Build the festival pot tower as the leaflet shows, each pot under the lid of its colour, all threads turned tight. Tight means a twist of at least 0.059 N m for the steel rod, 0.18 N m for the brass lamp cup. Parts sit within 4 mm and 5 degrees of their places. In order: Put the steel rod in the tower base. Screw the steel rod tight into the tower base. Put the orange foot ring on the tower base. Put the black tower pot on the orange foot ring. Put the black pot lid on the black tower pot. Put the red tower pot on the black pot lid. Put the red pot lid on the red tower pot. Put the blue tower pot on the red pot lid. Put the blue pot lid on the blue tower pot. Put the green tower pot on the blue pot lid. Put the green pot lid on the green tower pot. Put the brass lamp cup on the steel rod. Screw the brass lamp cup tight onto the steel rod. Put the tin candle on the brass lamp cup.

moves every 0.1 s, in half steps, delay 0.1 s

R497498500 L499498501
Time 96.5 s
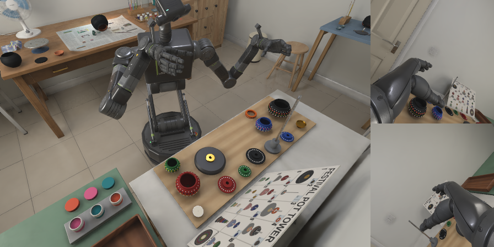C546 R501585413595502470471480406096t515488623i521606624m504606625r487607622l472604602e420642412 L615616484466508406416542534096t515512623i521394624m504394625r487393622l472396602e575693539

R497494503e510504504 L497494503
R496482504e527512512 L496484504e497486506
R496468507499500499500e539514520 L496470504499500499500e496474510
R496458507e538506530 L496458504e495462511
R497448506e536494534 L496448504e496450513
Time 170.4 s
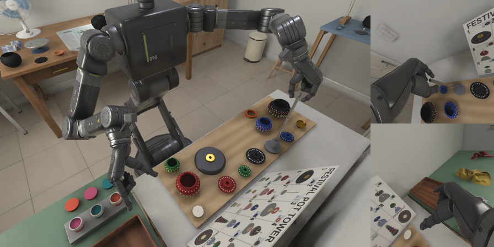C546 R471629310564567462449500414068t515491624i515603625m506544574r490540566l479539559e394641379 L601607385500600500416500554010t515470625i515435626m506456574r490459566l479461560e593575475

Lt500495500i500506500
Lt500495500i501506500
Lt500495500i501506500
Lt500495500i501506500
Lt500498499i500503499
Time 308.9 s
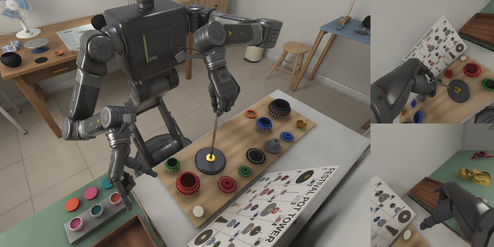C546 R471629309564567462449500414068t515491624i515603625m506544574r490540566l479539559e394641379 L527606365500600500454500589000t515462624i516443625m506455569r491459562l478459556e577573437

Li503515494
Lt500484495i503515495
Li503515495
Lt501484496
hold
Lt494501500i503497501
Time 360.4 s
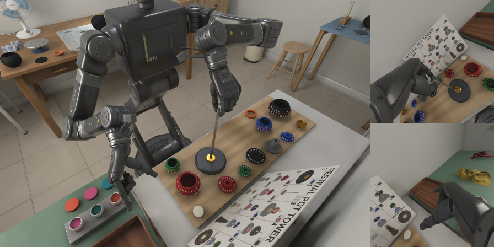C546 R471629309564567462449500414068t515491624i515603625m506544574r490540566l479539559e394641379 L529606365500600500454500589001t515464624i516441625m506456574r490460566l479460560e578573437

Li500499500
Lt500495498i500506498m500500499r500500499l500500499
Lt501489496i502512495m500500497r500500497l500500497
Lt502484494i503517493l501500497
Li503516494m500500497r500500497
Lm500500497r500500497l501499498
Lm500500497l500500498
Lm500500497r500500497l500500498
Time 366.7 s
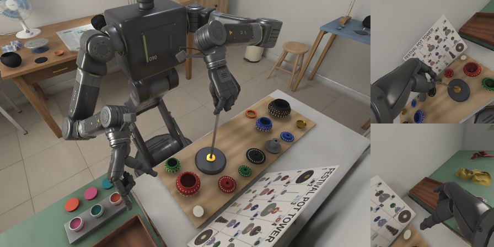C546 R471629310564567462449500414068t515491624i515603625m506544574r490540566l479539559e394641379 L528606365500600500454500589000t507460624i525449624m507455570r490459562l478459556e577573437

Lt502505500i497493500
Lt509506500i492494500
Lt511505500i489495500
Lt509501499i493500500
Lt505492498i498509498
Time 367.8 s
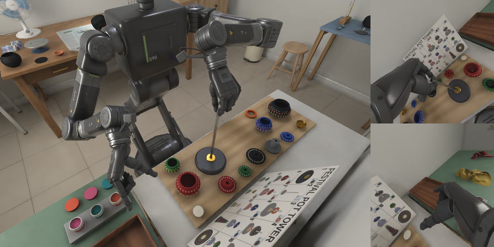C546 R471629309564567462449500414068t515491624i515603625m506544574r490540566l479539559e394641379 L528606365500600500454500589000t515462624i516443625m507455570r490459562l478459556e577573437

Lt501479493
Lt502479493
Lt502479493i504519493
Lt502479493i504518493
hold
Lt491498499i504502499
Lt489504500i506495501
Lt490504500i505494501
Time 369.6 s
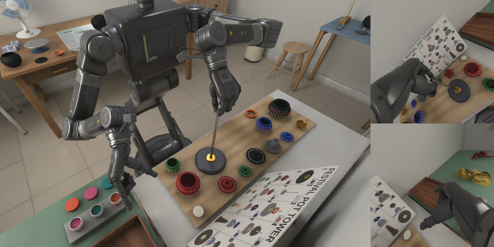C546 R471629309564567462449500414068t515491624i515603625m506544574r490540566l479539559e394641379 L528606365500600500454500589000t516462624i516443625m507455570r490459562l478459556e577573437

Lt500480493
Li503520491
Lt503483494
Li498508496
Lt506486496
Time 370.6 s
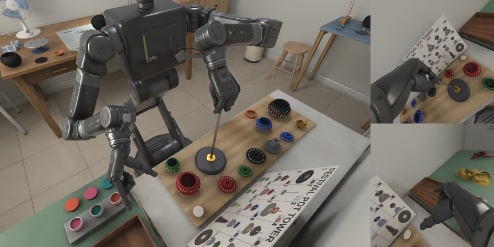C546 R471629310564567462449500414068t515491624i515603625m506544574r490540566l479539559e394641379 L528606366500600500454500589000t511454623i522454623m507455570r490459562l478459556e577573437

Lt495507500i502490502
Lt502506500i497492501
Lt508506500i493494500
Lt509505500i492496500
Lt499499500i501501500m500500501r500500501
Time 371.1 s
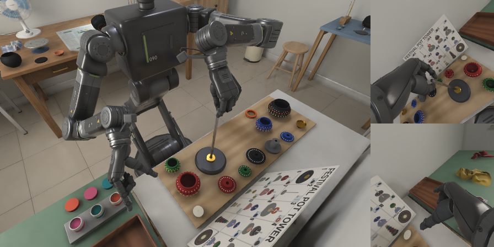C546 R471629309564567462449500414068t515491624i515603625m506544574r490540566l479539559e394641379 L529606365500600500454500589002t509465624i523441625m507455570r490459562l478459556e577573437

Lt500500501i498500501m500501503r500501503l501502503
Lt502501500i496500500m500501504r500502503l500501502
Lt505497500r500501503l501502503
Lt503494500i497504500r500500502
Lt501495500i500504500
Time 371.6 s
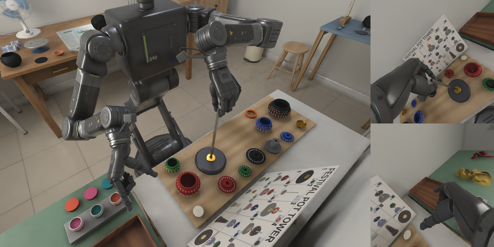C546 R471629309564567462449500414068t515491624i515603625m506544574r490540566l479539559e394641379 L528606365500600500454500589003t514465624i516439625m507456574r490460565l478461559e577573437

Lt501500500i500505500
Lt501497499
Lt501490497i501509497m500501499r500500499l500500499
Lt502483494i503515494m500500497r500500497l500500497
Lt502481493i503517493l501500497
Lt502481493m500500497r500500497
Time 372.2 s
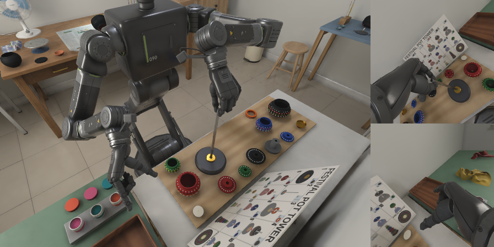C546 R471629309564567462449500414068t515491624i515603625m506544574r490540566l479539559e394641379 L528606365500600500454500589000t515462624i516443625m507456572r490460564l479461558e577573437

Lm500500497r500500497l501499497
Lm500500497
Lm500500497r500500497
Lm500500497r500500497l500500498
hold
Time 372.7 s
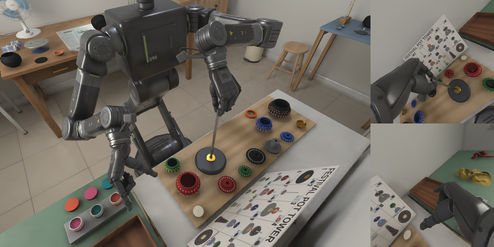C546 R471629309564567462449500414068t515491624i515603625m506544574r490540566l479539559e394641379 L528606365500600500454500589000t514462624i516443625m507456568r490460560l479460554e577573437

Lm500500497r500499498l500500498
hold
hold
Lm500499498r499499499l500499499
hold
hold
Lt503482493r500499499l500499499
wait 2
Lt502489496i502510496m500500501r500501501l500501501
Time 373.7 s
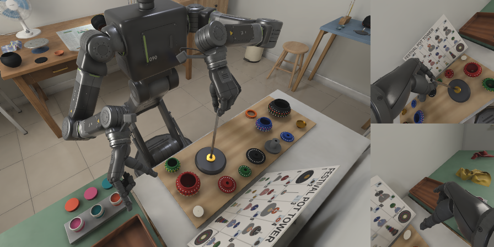C546 R471629309564567462449500414068t515491624i515603625m506544574r490540566l479539559e394641379 L528606365500600500454500589000t515462624i516443625m507455563r490458556l478458551e577573437

Lt500503500i501497500m500500502r500501502l500501502
Lt499505500i500495500m500500503r500501503l501501503
Lt500504500r500500503
Lm500500502l501500502
Lt501501500i499499500m500500502r500500502
Lt501499500i499501500l500500501
Lt501493499i500507499m500500502r500500502
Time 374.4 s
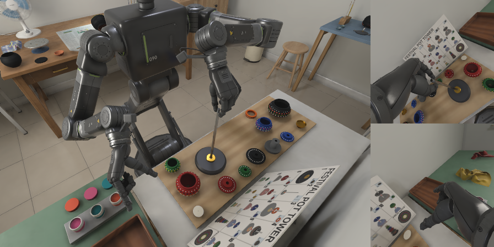C546 R471629309564567462449500414068t515491624i515603625m506544574r490540566l479539559e394641379 L528606365500600500454500589005t515467624i515438625m507455567r490459561l479460555e577573437

Lt501484496i502516496l500500501
Lt502479494i504521494
Lt498481494i504520493
Lt498481493
Lt499480493m500500501
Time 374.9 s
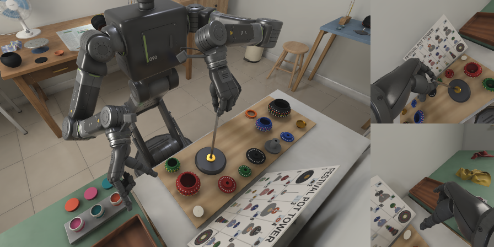C546 R471629310564567462449500414068t515491624i515603625m506544574r490540566l479539559e394641379 L528606365500600500454500589000t514461624i521445626m507455569r490459562l479460555e577573437

hold
Lt504486495r500501501l500501501
Li499506497
Lt506487496
hold
Li497507496
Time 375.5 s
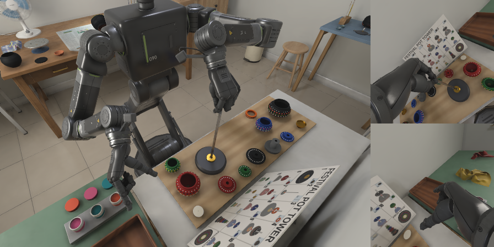C546 R471629310564567462449500414068t515491624i515603625m506544574r490540566l479539559e394641379 L528606365500600500454500589000t511452622i522457621m507455569r490460563l478461556e577573437

Lt506494498i497503498
Lt500501501i499495502
Lt494508502i503487504
Lt494508502i505487504
Lt497508500i502488503
Lt503505499i497492501
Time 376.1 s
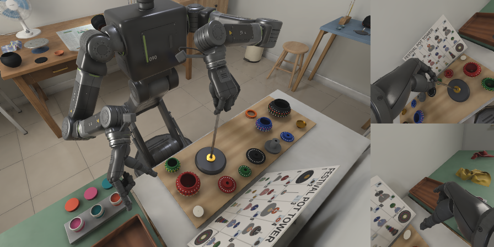C546 R470629310564567462449500414068t515491624i515603625m506544574r490540566l479539559e394641379 L528606365500600500454500589000t507460625i524448624m507455569r490460563l478461556e577573437

Lt507505499i493494500
Lt508504500i493496500
Lt499500500i501501500m500500501l500500501
Lt502501500i499501500m499501504r500500502l500500502
Lt502501500i497500500
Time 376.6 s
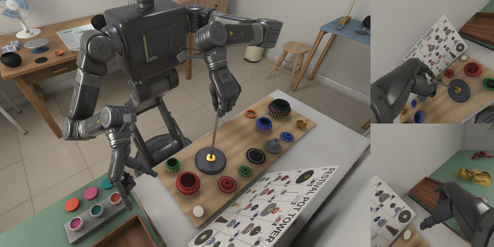C546 R471629309564567462449500414068t515491624i515603625m506544574r490540566l479539559e394641379 L528606365500600500454500589005t512466624i518439625m507455570r490460563l478461557e577573437

Lt504504500i495497500m499501504r500500502l501500502
Lt502509500i497491500m500501502r500500502
L500498503500502500500t501514500i499487500
Lt501517500i500483500
Lt501518500i500482500
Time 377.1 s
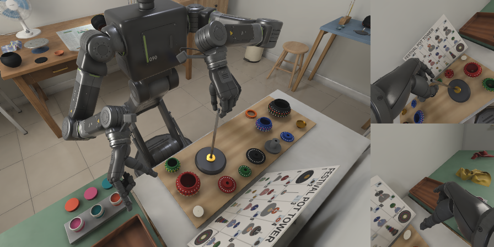C546 R471629309564567462449500414068t515491624i515603625m506544574r490540566l479539559e394641379 L528606365500600500455500589019t515477624i515429625m506457575r490460566l479461559e577573437

L502496504t500518500i500483500
L502492504
L502478504
L501464501499498501500
L502452504
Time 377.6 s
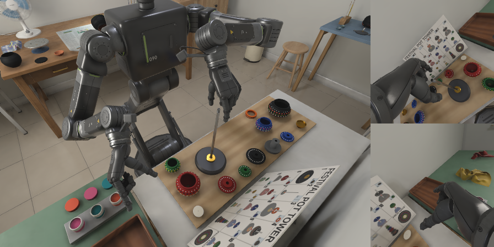C546 R471629309564567462449500414068t515491624i515603625m506544574r490540566l479539559e394641379 L528604365500600500455500589048t515496624i515410625m506457575r490460566l479461559e577572437

L506454508499496501500
L513476521496492502500
L525508532493484504500
L535544547490478507500
L544566558489472512500e541544564
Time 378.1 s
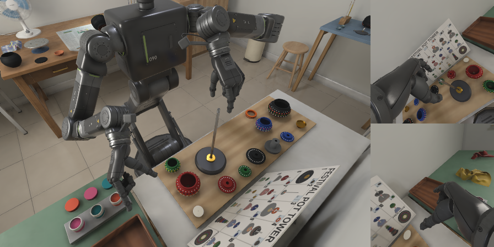C546 R471629309564567462449500414068t515491624i515603625m506544574r490540566l479539559e394641379 L530598368498600498450501586049t515497624i515410625m506457575r490460566l479461559e579570439

L548580568489468512500e543556574
L548582571488468513500e537558583
L550588572486466512500
L550584572486466512500
L550586572486466512500
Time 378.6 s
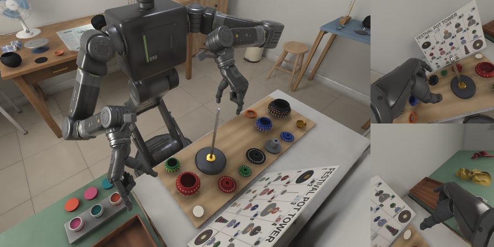C546 R471629309564567462449500414068t515491624i515603625m506544574r490540566l479539559e394641379 L543618384490598484427504569049t515497624i515410625m506457575r490460566l479461559e590586462

L550584572486466512500
L551582574485464510500
L553576575485464510500e503534607
L553570575483464509500e497524608
L553566575483464506500e493518606
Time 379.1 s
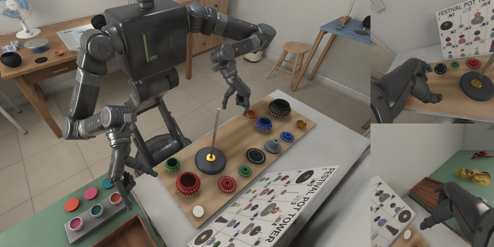C546 R471629310564567462449500414068t515491624i515603625m506544574r490540566l479539559e394641379 L554636399488595470412503547049t515497624i515410625m506457575r490460566l479461559e592596482

L551562577483464506500e484512604
L550558575482464505500e483504597
L550550575480464503500
L548546574482464502500
L550542575482464502500
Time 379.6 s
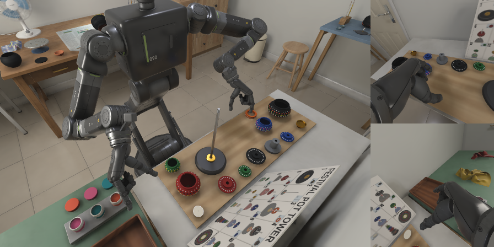C546 R471629310564567462449500414068t515491624i515603625m506544574r490540566l479539559e394642379 L568652418496588452401504515049t515497624i515410625m506457575r490460566l479461559e588597511

L550542572482464502500
L550540572480464500500
L548538571480464500500
L544536567483466500500
L541532558484468502500
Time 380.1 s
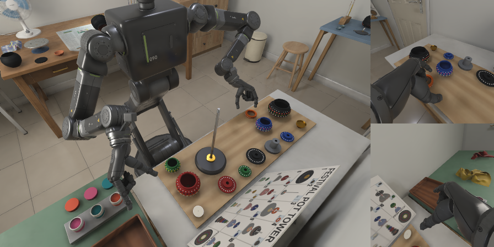C546 R471629310564567462449500414068t515491624i515603625m506544574r490540566l479539559e394642379 L579660433509580440401503488049t515497624i515410625m506457575r490460566l479461559e584594522

L532526544489476500500
L523516531492484500500e489500517
L510508515496492499500
hold
L501500499500498500500
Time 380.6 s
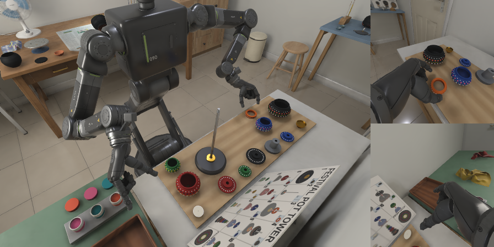C546 R471629310564567462449500414068t515491624i515603625m506544574r490540566l479539559e394641379 L586666444520574436404500471049t515497624i515410625m506457575r490460566l479461559e581593527

hold
hold
L499498499
L500506494t500499500i500501500
L504520484
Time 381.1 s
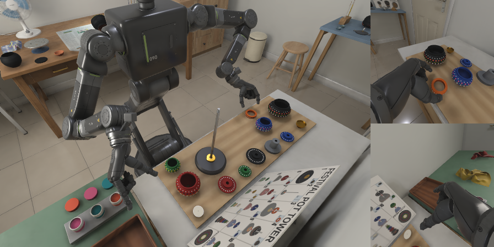C546 R471629310564567462449500414068t515491624i515603625m506544574r490540566l479539559e394642379 L587666444520574436405500470049t515497624i515410625m506457575r490460566l479461559e581593527

L506534476
L508538474501500501500
L506538476
L505534480
L504524484
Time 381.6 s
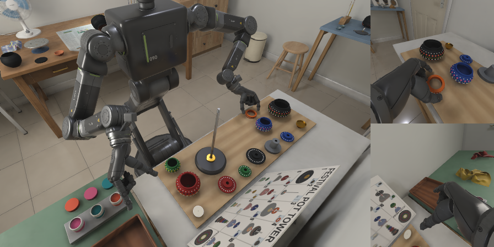C546 R471629310564567462449500414068t515491624i515603625m506544574r490540566l479539559e394642379 L588674438520574436405500470048t515496624i515411625m506457575r490460566l479461559e582600523

hold
L500502497
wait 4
L500500497
hold
hold
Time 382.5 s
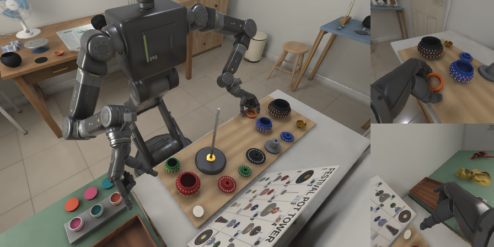C546 R471629310564567462449500414068t515491624i515603625m506544574r490540566l479539559e394641379 L588677437520574436405500470048t515496624i515411625m506457575r490460566l479461559e582603521

L500498497
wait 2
L500500500t500494500i500505500
L501500501
Lt500494500i500505500
Lt500495500i500505500
L500498500t500495500i500505500
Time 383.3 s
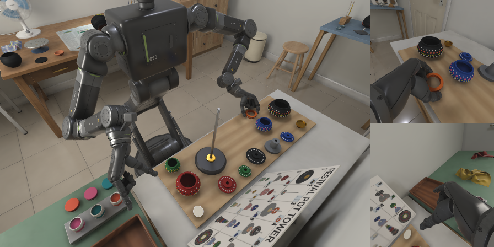C546 R471629310564567462449500414068t515491624i515603625m506544574r490540566l479539559e394641379 L588677437520574436405500470040t515491624i515415625m506457575r490460566l479461559e582603521

Li500505500
Lt500497500i500503500m500500499r500500499
Lt501492500i501509500m500500497r500500498l500500498
Lt501486499i501514499r500500497
Lm500500497r500500497l501500497
Lt501484498i501515498m500500497r500500497
Lm500500497r500500497l501500498
Lm500500497r500500497l500500498
L499488499m500500497r500500497l500500498
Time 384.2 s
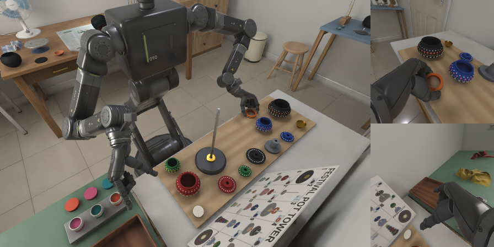C546 R471629310564567462449500414068t515491624i515603625m506544574r490540566l479539559e394641379 L588677437520574436405500470035t515488624i515419626m506457569r491460562l479461556e582603521

L499470499
L498450496501502499500m500500497r500499497l500499498
L498438490
L495430476500506500500m500500497l500499498
L488426455500512500500
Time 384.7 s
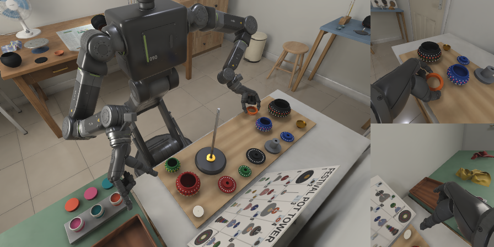C546 R471629310564567462449500414068t515491624i515603625m506544574r490540566l479539559e394641379 L588669437520575437404500470035t515488624i515419626m506456565r491460558l479460553e582599522

L483424434499518499500m500499498r499499499l500499499
L478422418500522500500
L478424410500524500500
L475424407500526500500m500499500r500499499e520506447
L472424410499526499500e520504442
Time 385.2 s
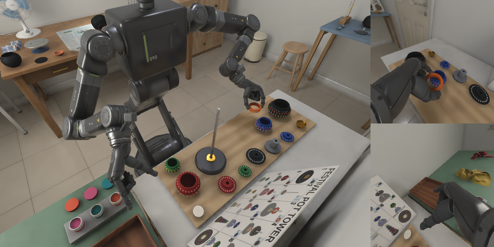C546 R471629310564567462449500414068t515491624i515603625m506544574r490540566l479539559e394642379 L584651421511575434401500484036t515488624i515419626m506456563r490459557l478459551e585598518

L468420412500526500500e521502437
L463420417500526500500e517502436
L457418423499526501500e515500435
L449416432497526500500e515492432
L440416438500528500500
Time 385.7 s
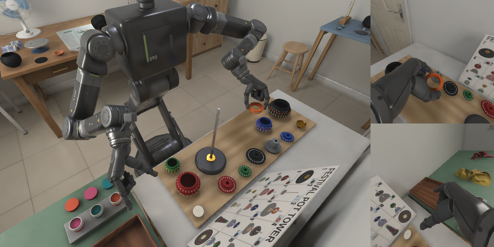C546 R471629310564567462449500414068t515491624i515603625m506544574r490540566l479539559e394641379 L575632401497575434400500506036t515488624i515419626m506455563r490458556l478458551e589599503

L434414445500528500500
L430414452500528500500
L425416459500528500500
L421416464500528500500e504470421
L420422462500526500500e501466415
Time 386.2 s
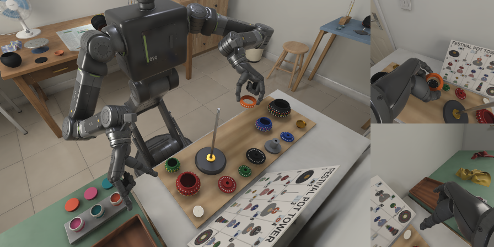C546 R471629310564567462449500414068t515491624i515603625m506544574r490540566l479539559e394642379 L556610387480575437405500530036t515488624i515419626m506455563r490458556l478458551e592594481

L423430457500524500500
L428450451500522500500
L436466445499520501500
L442482442499516501500
L446494440499514501500e476496430
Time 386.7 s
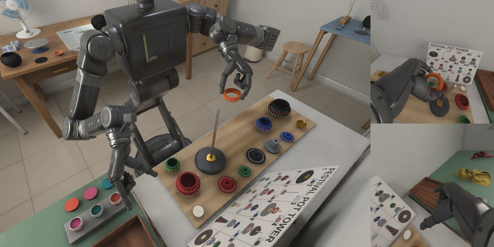C546 R471629310564567462449500414068t515491624i515603625m506544574r490540566l479539559e394641379 L540598378469575441411500546036t515488624i515419626m506455563r490458556l478458551e590590464

L455500446500512500500
L465502456499508499500
L477500472499504499500
hold
hold
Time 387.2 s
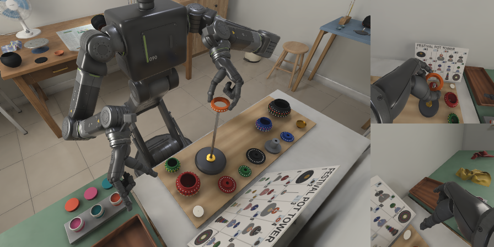C546 R471629309564567462449500414068t515491624i515603625m506544574r490540566l479539559e394641379 L529598366465575444416501554036t515488624i515419626m506455563r490458556l478458551e584590450

L503498503499500501500
hold
hold
hold
hold
L502498504
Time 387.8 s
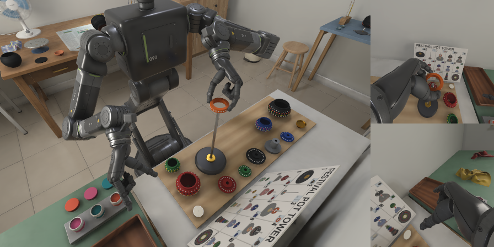C546 R471629310564567462449500414068t515491624i515603625m506544574r490540566l479539559e394641379 L529598365464574443416500554036t515488624i515419626m506455563r490458556l478458551e584590450

L500498506
hold
hold
hold
L500516500
L500536500
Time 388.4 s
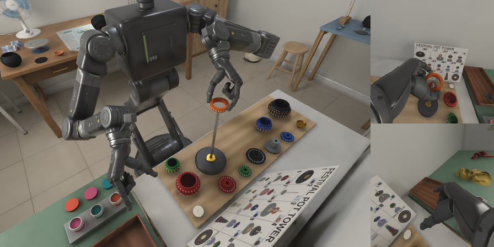C546 R471629310564567462449500414068t515491624i515603625m506544574r490540566l479539559e394641379 L529598366464574443416501554036t515488624i515419626m506455563r490458556l478458551e584590450

L500566500e499536516
L501584501500500500500e499544521
L501600501e496554527
L503606503e492560528
L500608503e491560530
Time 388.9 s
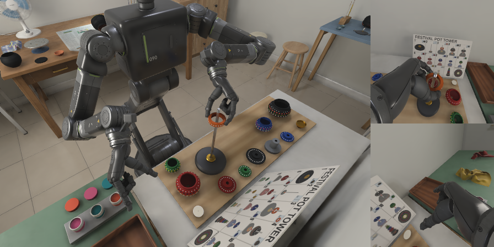C546 R471629310564567462449500414068t515491624i515603625m506544574r490540566l479539559e394641379 L529619365464574444416500554036t515488624i515419626m506455563r490458556l478458551e584602456

L500610503e488558527
L500606503e485554527
L501606501e485552527
L501608501e481550526
L501610501e481550523
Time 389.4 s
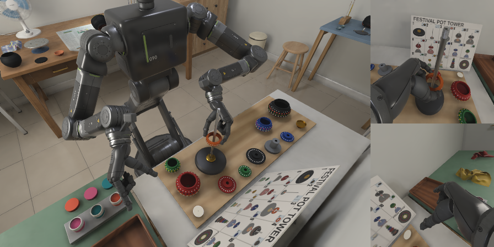C546 R471629310564567462449500414068t515491624i515603625m506544574r490540566l479539559e394641379 L529643365464574444416500554036t515488624i515419626m506455563r490458556l478458551e581612461

L500604503e479546522
L500594503e479540516
L501570501
L501548501
L501524501
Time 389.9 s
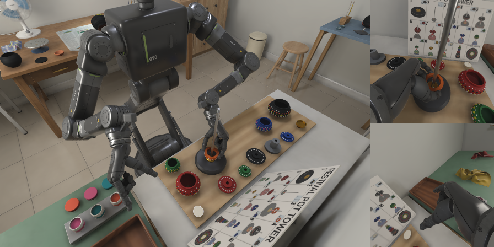C546 R471629310564567462449500414068t515491624i515603625m506544574r490540566l479539559e394641379 L529665365464574444416501554036t515488624i515419626m506455563r490458556l478458551e576622465

hold
hold
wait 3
L500502500
L500508500
L500512500
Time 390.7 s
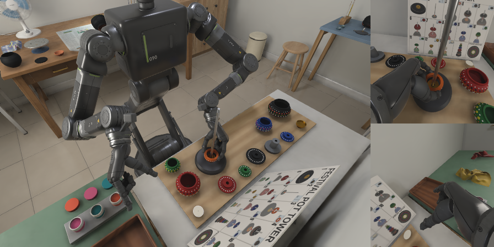C546 R471629310564567462449500414068t515491624i515603625m506544574r490540566l479539559e394641379 L529667365464574443416501554036t515488624i515419626m506455563r490458556l478458551e575624466

L501510501
L501510501
L500510503
L499510501
L500508500
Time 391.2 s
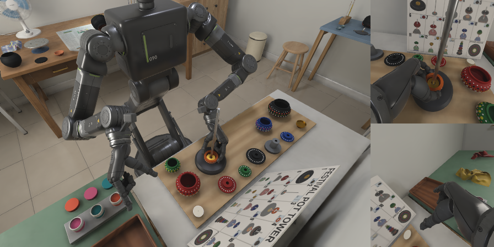C546 R471629310564567462449500414068t515491624i515603625m506544574r490540566l479539559e394641379 L529670365464574443416501554036t515488624i515419626m506455563r490458556l478458551e574625466

L501506501
hold
hold
hold
L501498501500502500500t500489499i501511499r500499500
Lt500496500i500504500
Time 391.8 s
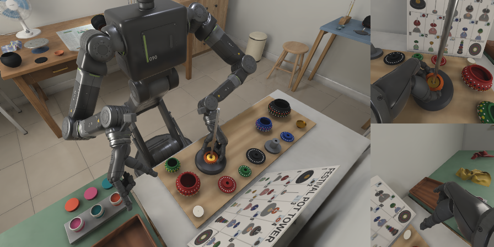C546 R471629310564567462449500414068t515491624i515603625m506544574r490540566l479539559e394641379 L529672365464574444416500554036t515488624i515419626m506455563r490458556l478458551e574626467

L501498501500502500500t500501500i500499500r500501500
L500498500t500501500i500499500r500501500
L500496500t500502500i500498500
L503494503t500502500i500498500
L510488515t500506500i500495500m500501502r500500501l500501501
L521480533500498500500t500510500i500490500m500501505r500501502l500501504e522482526
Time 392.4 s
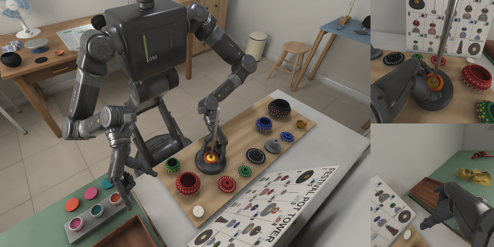C546 R471629310564567462449500414068t515491624i515603625m506544574r490540566l479539559e394641379 L529671365464574444416500555040t515491624i515416626m506455563r490458556l478458551e574626467

L535470553500496500500t500514500i500486500m500502507r500501506l500501503e532472547
L548462568500492500500t500512500i500488500m500501507r500501505l501501506e537466566
L566466579499486501500t500507500m500500506e533466584
L577472582499478501500r500500502e526468591
L590480583497472500500r500500502l500500502e521468594
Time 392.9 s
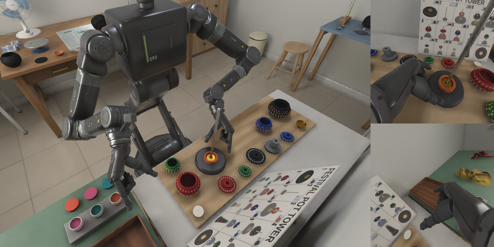C546 R471629310564567462449500414068t515491624i515603625m506544574r490540566l479539559e394641379 L538665377467574442414500550064t515507624i515400625m506457572r490460562l479460557e581620479

L593484583497468500500m500500501r500500502e515466592
L595488583496466502500m500500501r500500502e509464589
L594486581496464502500r500500502e508458585
L592486580497466500500
L594486581497466500500
